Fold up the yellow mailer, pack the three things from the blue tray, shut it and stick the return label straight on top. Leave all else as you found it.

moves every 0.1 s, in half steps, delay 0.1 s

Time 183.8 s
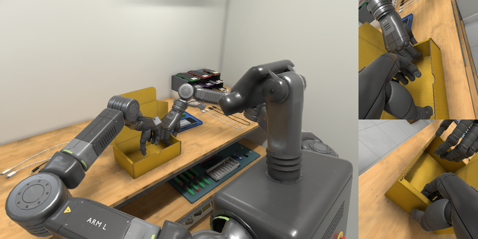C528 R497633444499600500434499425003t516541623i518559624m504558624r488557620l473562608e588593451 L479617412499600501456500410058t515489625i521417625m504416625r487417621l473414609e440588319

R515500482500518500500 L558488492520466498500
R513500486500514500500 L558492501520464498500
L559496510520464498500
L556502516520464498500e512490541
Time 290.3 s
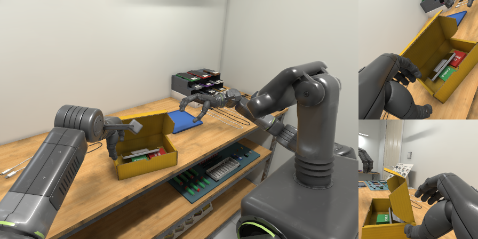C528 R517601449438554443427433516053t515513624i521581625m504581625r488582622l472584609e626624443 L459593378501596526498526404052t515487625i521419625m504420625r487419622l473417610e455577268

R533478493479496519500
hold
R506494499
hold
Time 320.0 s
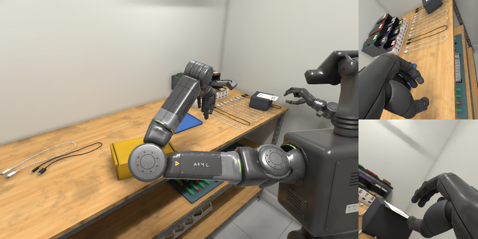C528 R661617541433542561469409528024t515527624i523566626m506566625r490540566l478539559e721645437 L533593436503600508464509407026t515474624i521433626m504433625r488432622l473430609e485592358

hold
hold
hold
hold
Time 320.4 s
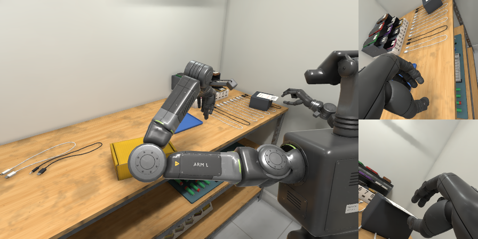C528 R660619543433542561469409528024t515527624i523566626m506566625r490540566l478539559e718646439 L533593436503600508464509407026t515474624i521433626m504433625r488432622l473430609e485592358

R490502510
R477506520
R468510528
R468510528e468496525
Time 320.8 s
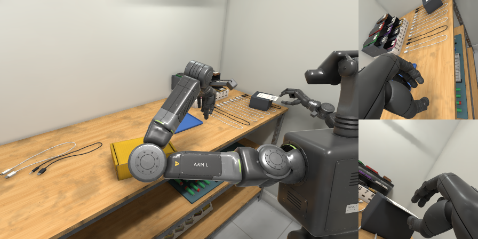C528 R658620545433542561469409528024t515527624i523566626m506566625r490540566l478539559e716646440 L533593436503600508464509407026t515474624i521433626m504433625r488432622l473430609e485592358

R471504526e473492525
R475500521
R483498514
hold
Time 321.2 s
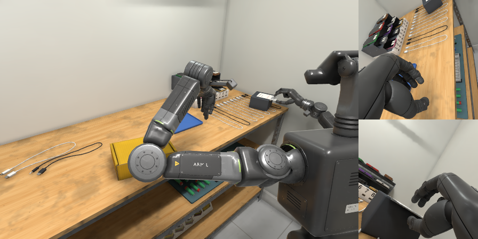C528 R652621551433542561469409528024t515527624i523566626m506566625r490540566l478539559e710645445 L533593436503600508464509407026t515474624i521433626m504433625r488432622l473430609e485592358

hold
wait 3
Rt500504500i500493499m500495500
hold
Rt500504500i500494500m500495500
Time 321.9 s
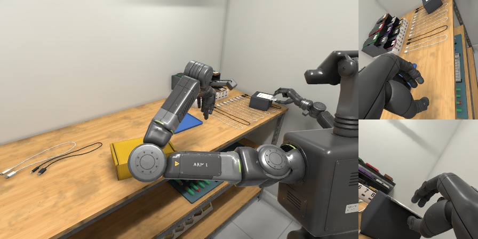C528 R651621552433542561469409528022t515528624i523565626m506565625r490540566l478539559e709645446 L533593436503600508464509407026t515474624i521433626m504433625r488432622l473430609e485592358

Rt500504500i500496500m500495500
Ri500496500m500495500
Rt500504500i500495500m500495500
Rt500504500i500495500m500495500
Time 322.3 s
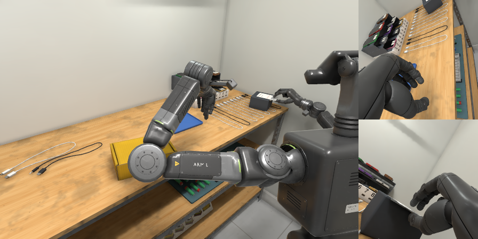C528 R651621552433542561469409528010t515533624i523557625m506558625r490540566l478539559e709645446 L533593436503600508464509407026t515474624i521433626m504433625r488432622l473430609e485592358

Rt500504500i500495500m500495500
Rt500504500i500496500m500495500
Rt500504500
R501498497t500503499i500498499m500498499
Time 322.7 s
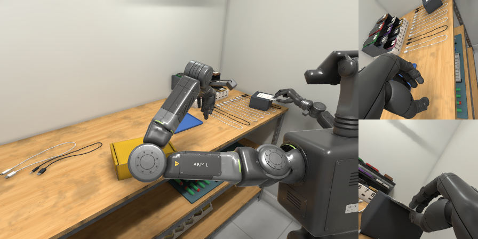C528 R651621552433542561469409528001t515537624i524553626m506553626r490540566l478539559e709645446 L533593436503600508464509407026t515474624i521433626m504433625r488432622l473430609e485592358

Rt501509497i499495498m500496497r500500498l501500498
Rt501515494i498492497m499493496r500500497
Rt502516493i497492496m499492495l501500497
Rt502516494i497490496m499491496r500500497
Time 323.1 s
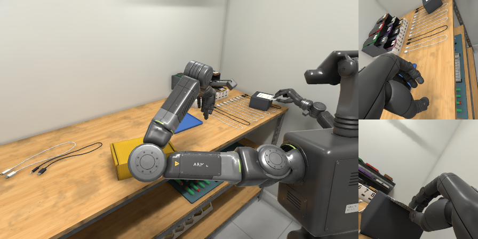C528 R651621552433542561469409528000t515538624i524552626m506552625r490540564l479539558e709645446 L533593436503600508464509407026t515474624i521433626m504433625r488432622l473430609e485592358

Rr500500497l501500498
R498494501r500500497l500500498
R495488503r500500497l500500498
R491480505l500500498
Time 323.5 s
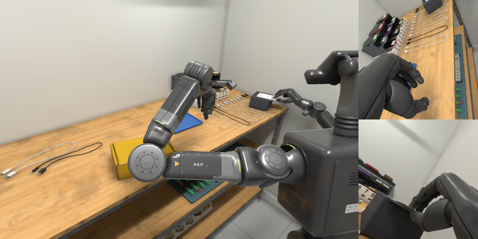C528 R651621552433542561469409528000t515539624i523551625m506551625r490540561l479539555e709645446 L533593436503600508464509407026t515474624i521433626m504433625r488432622l473430609e485592358

R490472506i498492497m499493496r500501497l500501498
R497456502
R508438493
R522416478r500501499l500501499
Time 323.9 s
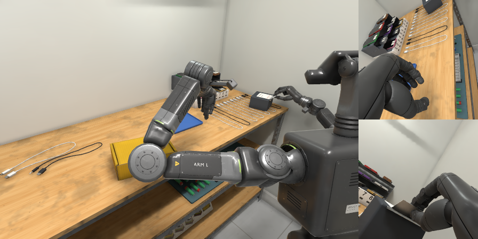C528 R650616553433543561468410529000t515540623i523550625m506551625r490541558l479540553e709642448 L533593436503600508464509407026t515474624i521433626m504433625r488432622l473430609e485592358

R531402466e556450498
R528400461e561444495
R519408461r499501499l500501499
R510442473
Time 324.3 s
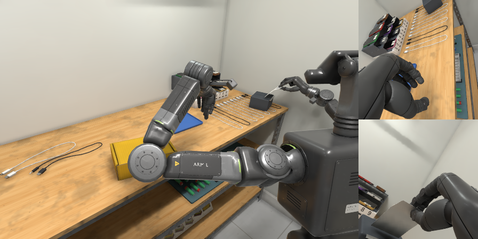C528 R653602549433542561468409528000t515540623i523550625m506551625r490541557l478541552e719634447 L533593436503600508464509407026t515474624i521433626m504433625r488432622l473430609e485592358

hold
R501494497
hold
hold
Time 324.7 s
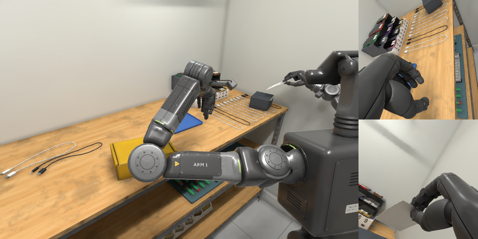C528 R655593545433542561469409529000t515540623i523550625m506551625r490542556l478542551e723629447 L533593436503600508464509407026t515474624i521433626m504433625r488432622l473430609e485592358

B499502500
B497507502
B494516505
B490525508
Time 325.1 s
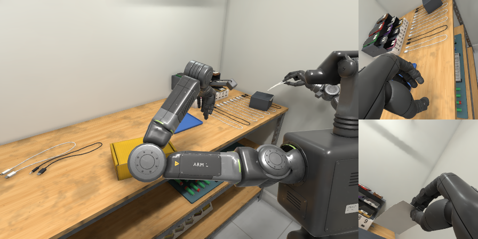C528 R655593544433542561469409528000t515540623i523550625m506551625r490542556l478542551e722629446 L533593435503600508464508407026t515474624i521433626m504433625r488432622l473430609e485592357

B487534510
B484540512
B481547514
B479553516
